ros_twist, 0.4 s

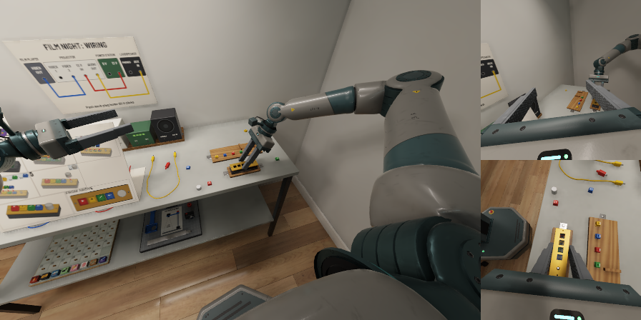R 578 -275 44, 8 50 -86, 99 -15 0, 39. L 680 100 298, 35 -93 -7, -93 -36 3, 128. Camera 129 -37 548, 65 -32 -69, -44 -90 0

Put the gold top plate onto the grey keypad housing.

right_twist: {linear: {x: -0.002, y: 0.001, z: -0.020}, angular: {x: 0.00, y: 0.00, z: 0.00}}
right_gripper: {position: 0.000}
left_twist: {linear: {x: 0.000, y: 0.000, z: 0.000}, angular: {x: 0.00, y: 0.00, z: 0.00}}
left_gripper: {position: 0.128}
